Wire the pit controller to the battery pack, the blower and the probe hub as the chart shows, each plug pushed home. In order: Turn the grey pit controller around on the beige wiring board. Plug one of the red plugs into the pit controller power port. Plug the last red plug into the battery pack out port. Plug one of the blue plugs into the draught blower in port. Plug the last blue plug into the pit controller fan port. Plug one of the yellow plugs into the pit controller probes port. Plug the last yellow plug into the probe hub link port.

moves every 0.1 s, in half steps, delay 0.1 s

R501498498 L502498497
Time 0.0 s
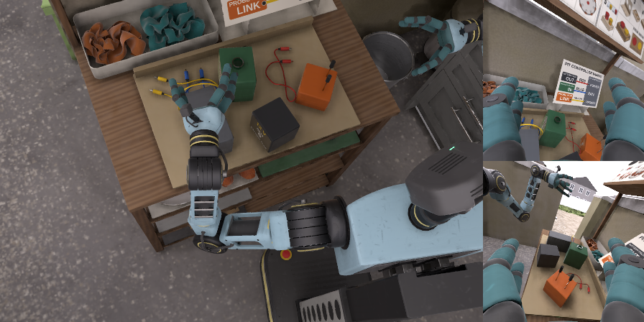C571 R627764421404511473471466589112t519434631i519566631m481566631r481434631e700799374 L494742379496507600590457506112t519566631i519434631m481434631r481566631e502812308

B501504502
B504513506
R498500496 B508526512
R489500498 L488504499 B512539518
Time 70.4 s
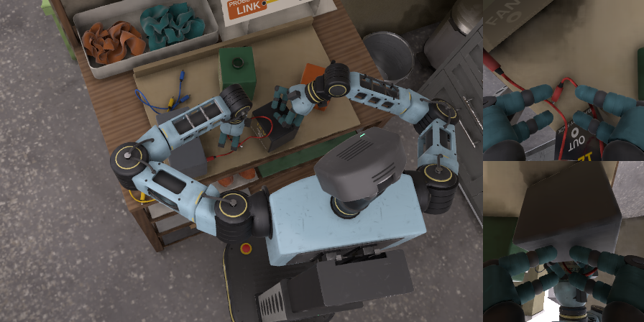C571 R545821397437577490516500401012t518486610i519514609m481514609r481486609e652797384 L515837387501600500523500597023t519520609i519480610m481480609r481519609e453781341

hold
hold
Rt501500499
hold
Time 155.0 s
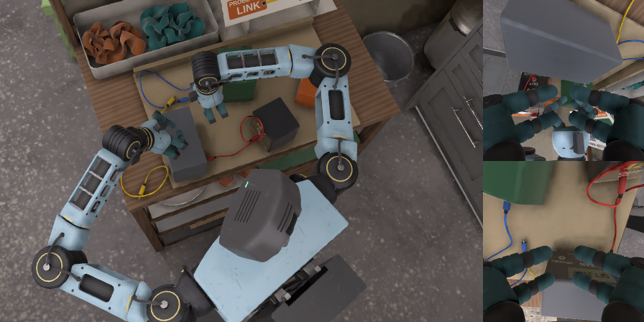C571 R497816399504600502551499414023t519480609i519519609m481519609r481481609e571764403 L475806373548576543434500575012t519514609i519486609m481486609r481514609e418782282

R470492516491390509500 L502500499500502500500e498496501
R469496514492388512500 Le500498500
R467498515495388513500
R469500514496386515500
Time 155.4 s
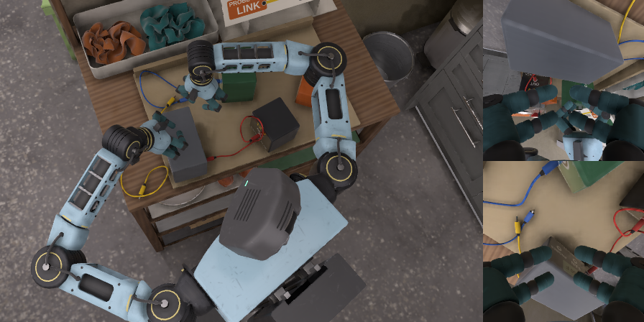C571 R491814402499600497593499462023t519480609i519520609m481520609r481481609e569764403 L475806373548576543434500575012t519514609i519486609m481486609r481514609e418781282

R469500514498386516500
R469500514499388518500 L501500497
R469498514501388517500
R469500514502388519500
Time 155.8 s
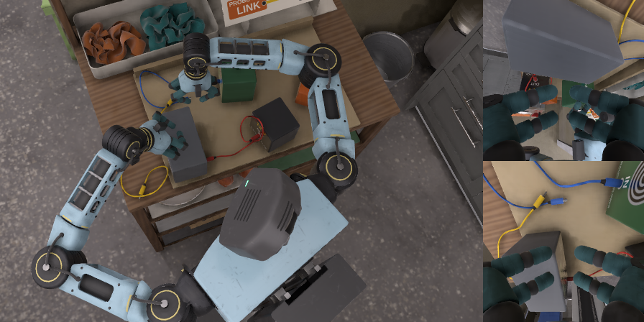C571 R486815405494600493596508528023t519480609i519520609m481520609r481481609e566765403 L475806373548576543434500575012t519514609i519486609m481486609r481514609e418781282

R469498514503388521500
R467498515505388522500
R470500516506390524500
R469500514509390525500
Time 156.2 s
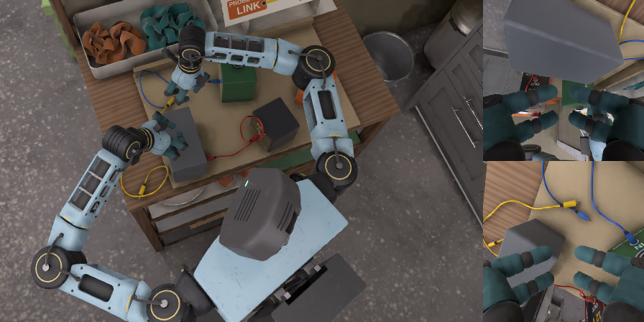C571 R480815408489599488556516581023t519480609i519520609m481520609r481481609e562767403 L475806373548576543434500575012t519514609i519486609m481486609r481514609e418781282

R470500516510390526500
R469500514512390527500
R467498515513390529500
R469500514513390529500
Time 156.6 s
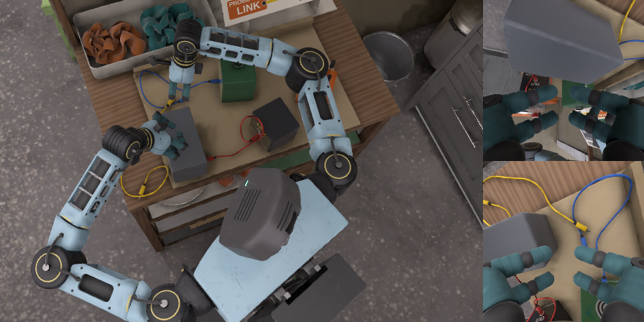C571 R474815411483597484492515599023t519480609i519520609m481520609r481481609e558769402 L475806373548576543434500575012t519514609i519486609m481486609r481514609e418781282

R471508513515396528500
R478532510512418523500
R485558507509444516500
R493572503504472509500
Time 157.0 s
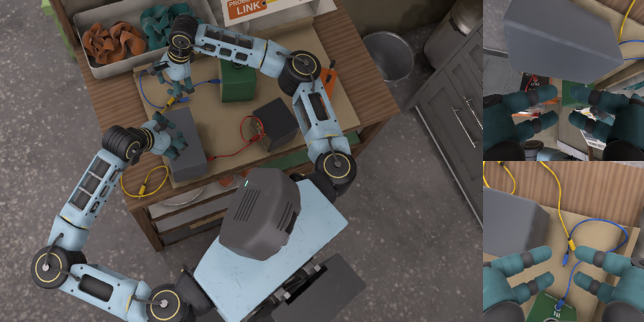C571 R469818413479596480438503579023t519480609i519520609m481520609r481481609e554771401 L475806373548576543434500575012t519514609i519486609m481486609r481514609e418781282

R498570501
R502548499
hold
hold
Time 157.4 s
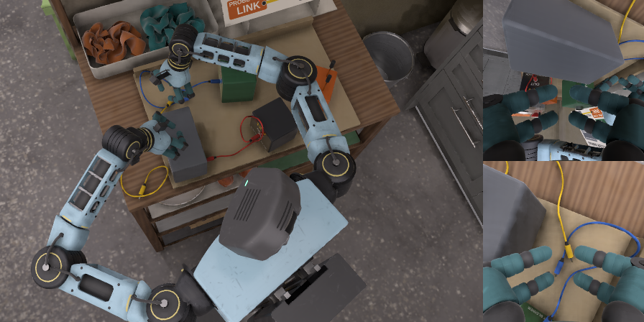C571 R468829414478595479432501573023t519480609i519520609m481520609r481481609e553776400 L475806373548576543434500575012t519514609i519486609m481486609r481514609e418781282

hold
hold
R505512502498514505500
R511528504494528511500
R517546510491544519500
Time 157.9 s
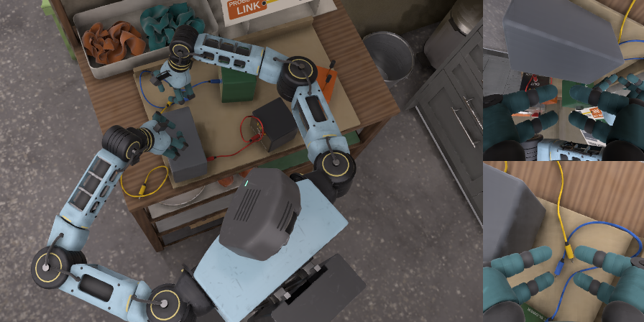C571 R469830414476595479435500576023t519480609i519520609m481520609r481481609e556778401 L475806373549576543434500575012t519514609i519486609m481486609r481514609e418781282

R520552511488552523500
R517556510489548520500
R513554505492538517500
R508550503495522509500
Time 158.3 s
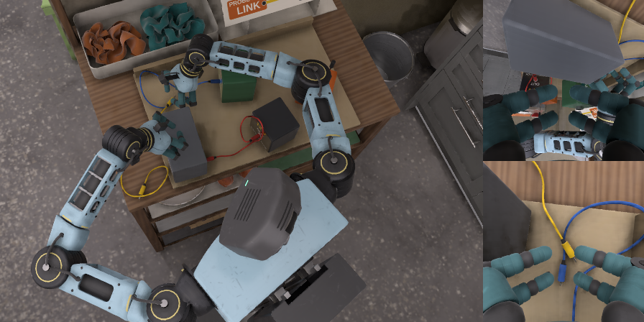C571 R471839416460590483459499591023t519480609i519520609m481520609r481481609e567784401 L476806373548576543434500575012t519514609i519486609m481486609r481514609e418781282

R503544501498510505500
R502536499
R501526497
R501514497
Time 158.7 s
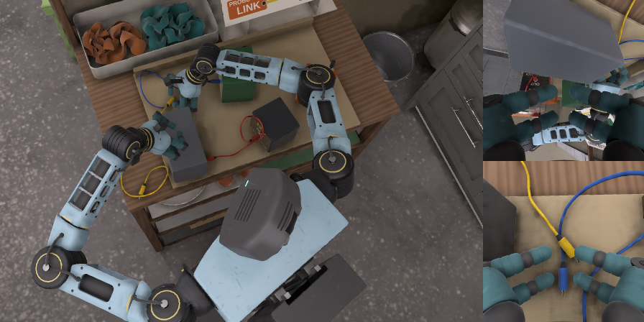C571 R471846416456588484465499594023t519480609i519520609m481520609r481481609e568787400 L475806373548576543434500575012t519514609i519486609m481486609r481514609e418781282

hold
hold
hold
Rt500505500i500495500m500495501r500505501
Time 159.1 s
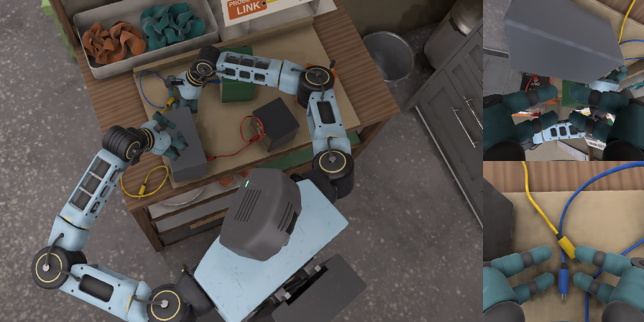C571 R471848416456588484465499594023t519480609i519520609m481520609r481481609e568787400 L475806373548576543434500575012t519514609i519486609m481486609r481514609e418781282

Rm500495501
R501502497t500505500i500495500m500495500r500505500
Rt500505500i500495500m500495500r500505500
Rt500505500i500495500m500495500r500505500
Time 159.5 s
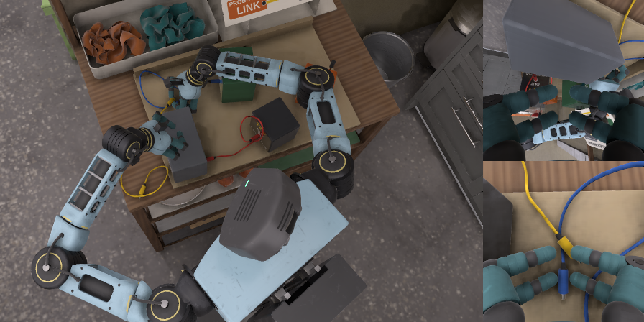C571 R471848416456588484465499594013t519485609i519515609m481515609r481485609e568787400 L475806373548576543434500575012t519514609i519486609m481486609r481514609e418781282

Rt500505500i500495500m500495500
Rt500505500i500495500m500501501r500499501
Rt500505500i500495500m500501500r500499500
Rt500505500i500495500
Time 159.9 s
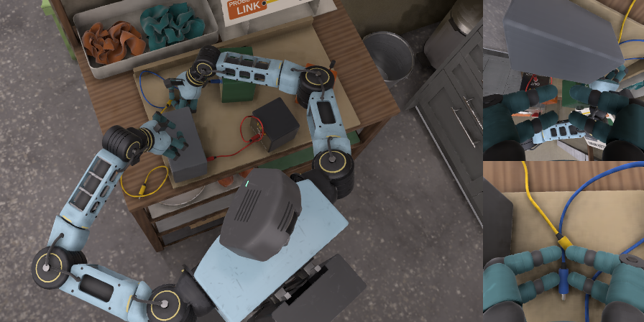C571 R472848416456588484465499594002t519491609i519509609m481512609r481488609e568787400 L475806373548576543434500575012t519514609i519486609m481486609r481514609e418781282

Rt500500499i500499499m500499499r500501499
Rt500501498i500498497m500496498r500504498
Rt500502497i500496495m500494497r500506497
Ri500495496m500493497r500507497
Rm500494497r500506497
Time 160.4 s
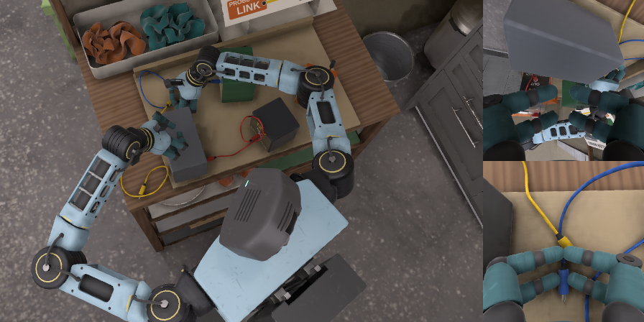C571 R471848416456588484465499594000t519494608i519507608m481512608r481488608e568787400 L475806373548576543434500575012t519514609i519486609m481486609r481514609e418781282

hold
hold
hold
hold
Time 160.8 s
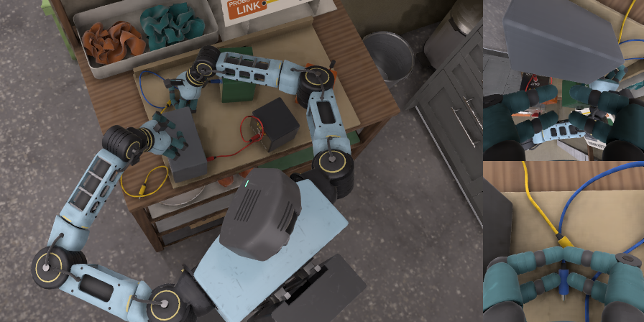C571 R471848416456588484465499594000t519494608i519506607m481512608r481489608e568787400 L475806373548576543434500575012t519514609i519486609m481486609r481514609e418781282

hold
hold
hold
hold
R516500502502502490500
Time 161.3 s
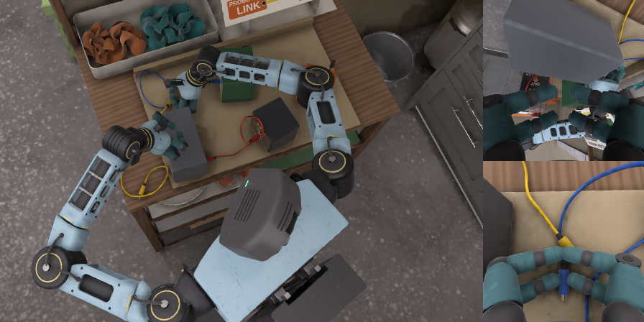C571 R471848416456588484465499594000t519494608i519506607m481512608r481489608e568787400 L475806373548576543434500575012t519514609i519486609m481486609r481514609e418781282

R533500505507504481500e501480506
R545502504510506474500t500503499m500494497r500506497
R548502500510506469500
R547502492511506466500t500503498m500493496
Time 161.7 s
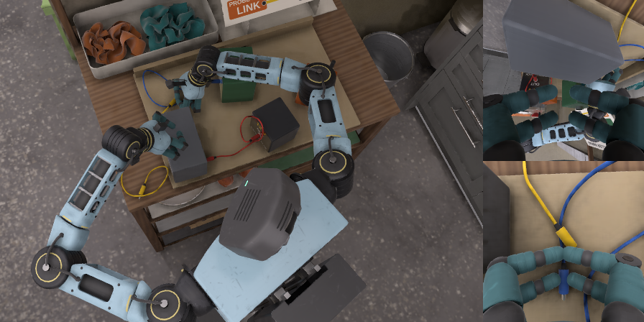C571 R477848417465593489467499595000t519494608i519506607m481512608r481489608e568785401 L475806373549576543434500575012t519514609i519486609m481486609r481514609e418781282

R546502486512504464500i500495497
R545504478511506462500r500507496
R544504476510508463500
R543504474508520468500
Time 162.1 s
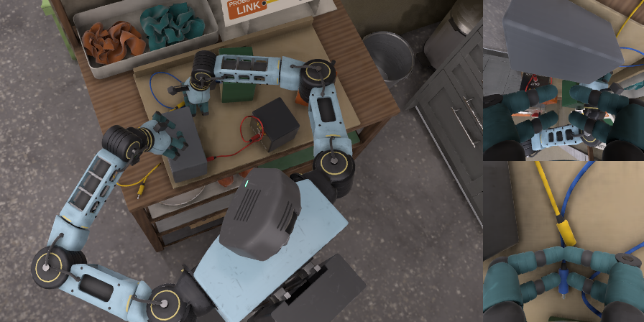C571 R485849415485599496470499596000t519494608i519506608m481511609r481489608e568782402 L475806373548576543434500575012t519514609i519486609m481486609r481514609e418781282

R545504478505530476500
R541502479502538484500
R536502484500538491500
R526502489500528496500
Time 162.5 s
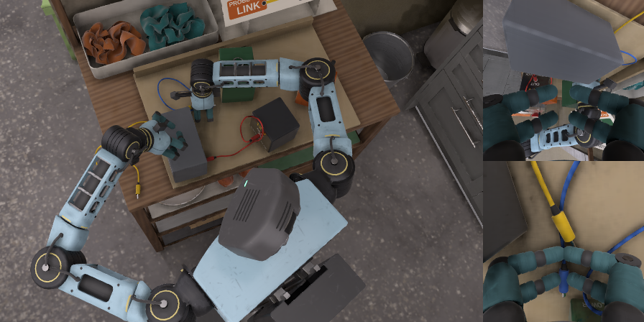C571 R492850411499600500489500599000t519494608i519506608m481511609r481489608e568780402 L475806373549576543434500575012t519514609i519486609m481486609r481514609e418781282

hold
R510500498
hold
hold
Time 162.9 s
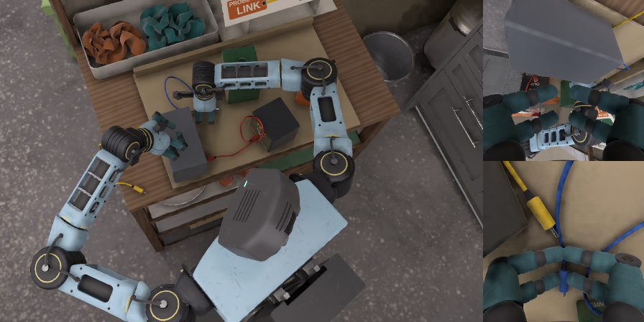C571 R494850411500600501495499600000t519494608i519506608m481511609r481489608e569780402 L475806373549576543434500575012t519514609i519486609m481486609r481514609e418781282

R502500499
R499498498t500501499i500498498m500495497r500505497
Rt500495500i500504500m500500499r500499499
Rt500489501i500511501m500506500r500494500
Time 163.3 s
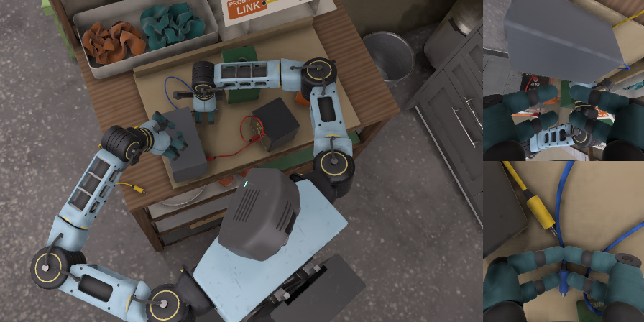C571 R494850411500600500495500600000t519494608i519506608m481511609r481489609e569780402 L475806373549576543434500575012t519514609i519486609m481486609r481514609e418781282

R502500499t500489501i500511501m500507500r500493500
R499500498501500502500t500492501m500507500r500493500
R497502499m500506501r500497501
Rm500505500
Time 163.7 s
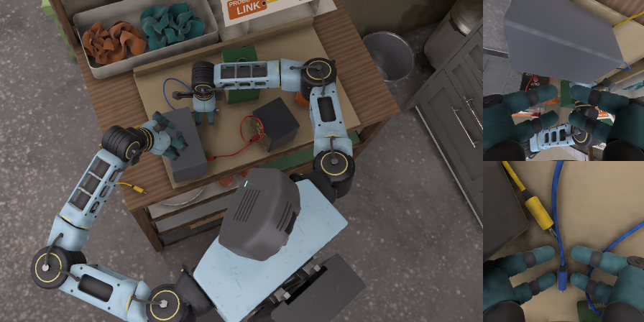C571 R493850410500600501495499600018t519483609i519517609m481517608r481482609e569781402 L475806373549576543434500575012t519514609i519486609m481486609r481514609e418781282

R500502500m500504501
R500504500
hold
hold
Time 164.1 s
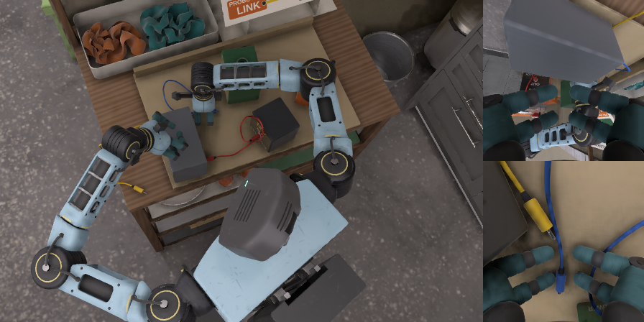C571 R493850410500600501495499600019t519482609i519518609m481520609r481482609e568781402 L475806373548576543434500575012t519514609i519486609m481486609r481514609e418781282

Rm500500501
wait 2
Rt500505500i500495500m500495500r500505500
hold
Rm500495500r500505500
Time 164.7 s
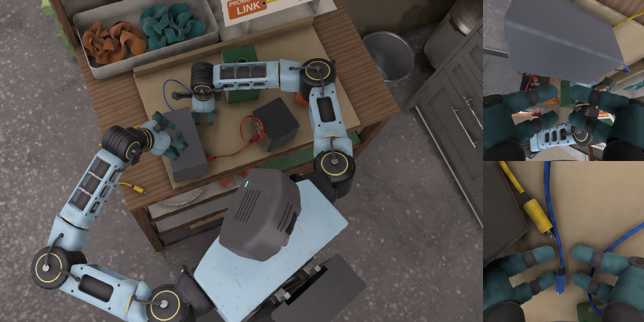C571 R493850411500600501495499600015t519484609i519516609m481518609r481484609e568781402 L475806373549576543434500575012t519514609i519486609m481486609r481514609e418781282

Rt500505500i500495500m500495500r500505500
Rt500505500i500495500m500495500r500505500
Rm500495500
Rt500505500i500495500m500501500r500499500
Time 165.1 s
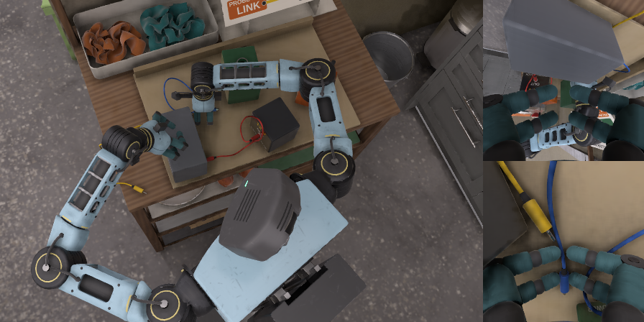C571 R493850411500600501495499600002t519491609i519510609m481513609r481489609e568781402 L475806373548576543434500575012t519514609i519486609m481486609r481514609e418781282

Rt500505500i500495500
hold
Rt500505500i500495500
Rt500501499i500498499m500498499r500502499
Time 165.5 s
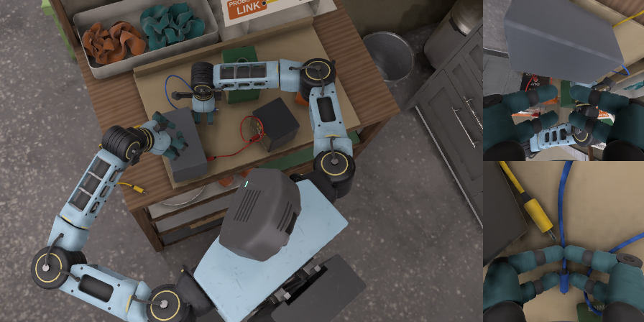C571 R493850411500600501495499600000t519494610i519508610m481514609r481487609e568781402 L475806373548576543434500575012t519514609i519486609m481486609r481514609e418781282

Rt500503497i500495496m500495497r500505497
Rt500504496i500493495m500493496r500507496
hold
hold
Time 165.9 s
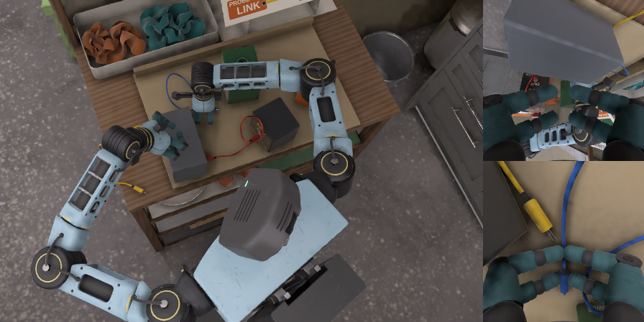C571 R493850411500600501495499600000t519494609i519507609m481512608r481489608e568781402 L475806373549576543434500575012t519514609i519486609m481486609r481514609e418781282

R501494497
R501486497
R501470497
R501458497500500500500
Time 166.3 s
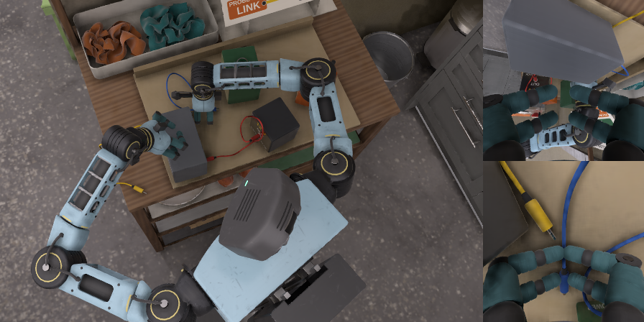C571 R493849411500600501495499600000t519494609i519507609m481512608r481489608e568781402 L475806373549576543434500575012t519514609i519486609m481486609r481514609e418781282

R503450497
R502454499
R502468499
hold
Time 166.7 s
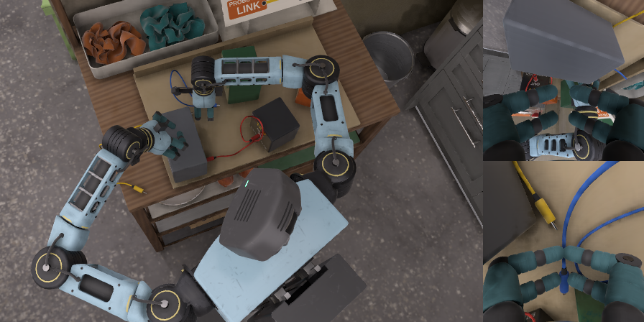C571 R493841411500600501495499600000t519494609i519507609m481512608r481489608e569777402 L475806373548576543434500575012t519514609i519486609m481486609r481514609e418781282

hold
hold
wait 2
R501468497t500506495i500491493m500492495r500508495 L505522515
R501438497t500508493i500488490m500488492r500511492 L507542530
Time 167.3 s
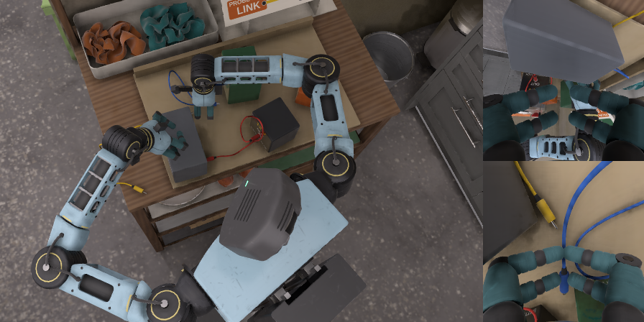C571 R493841411500600501495499600000t519494609i519507609m481512608r481489608e569777402 L475806373548576543434500575012t519514609i519486609m481486609r481514609e418781282

R501408497500502500500i500487490r500512492 L508554532
R503398497500508500500t500508494 L506550519
R504406489500528500500 L502542505
R508422479500552500500 L502534499
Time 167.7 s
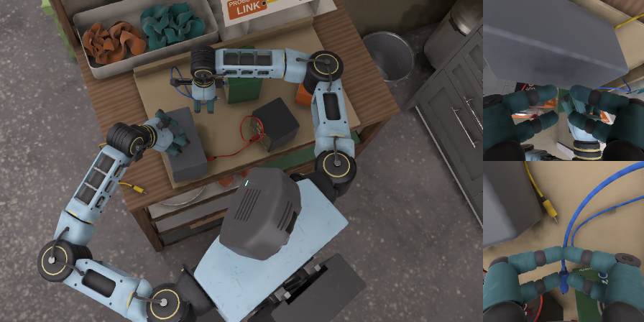C571 R493828411500600501497499600000t519494609i519506608m481511608r481490608e570773403 L476814378549576542435500576012t519514609i519486609m481486609r481514609e420784285

R510452474499572498500 L501522497
R511476471499584498500i500489492m500490493r500510493e503486501 L501510497
R511494471499588498500t500505496i500492494m500493495r500507495
R513498470501590497500t500503498i500495497m500496498r500504498
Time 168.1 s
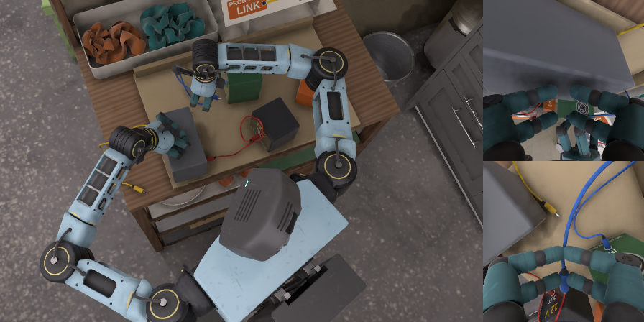C571 R494818407500600501533499594000t519494609i519506609m481511608r481490608e571769403 L477819378549576543434500575012t519514609i519486609m481486609r481514609e420787285

R513498470502590499500i500496497m500497498r500503498
R513498470502590499500r500503498
R513500470500590500500
R513500470500590500500i500495496m500495497r500504497
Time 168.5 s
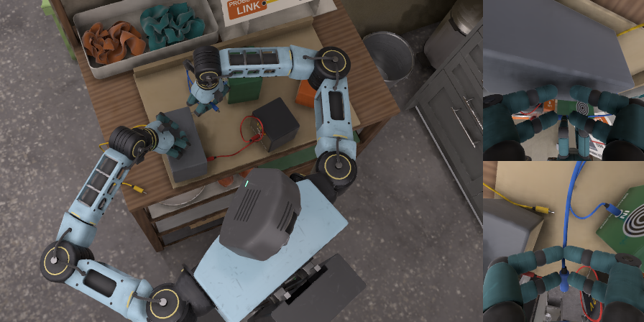C571 R497818402501600502577498564000t519494609i519507609m481512609r481490609e572769403 L476819378549576543434500575012t519514609i519486609m481486609r481514609e420787285

R513500470502590499500t500504498i500494496r500505497
R513498470502590499500t500505497i500493495m500494496r500506496
R512498468502590499500
R513498470502590499500t500504497
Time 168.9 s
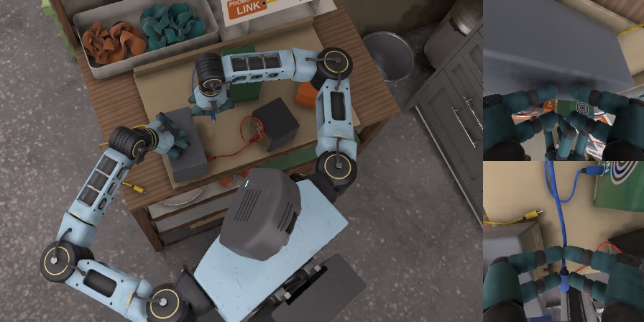C571 R499818397502600502600498509000t519494609i519507609m481512609r481490609e574769403 L477819378548576543434500575012t519514609i519486609m481486609r481514609e420787285

R513500470502590499500t500503498i500495497m500497498r500503498
R513500470502590499500e500496500
R513500470502590499500e504496500
R513500470502590499500e500494500
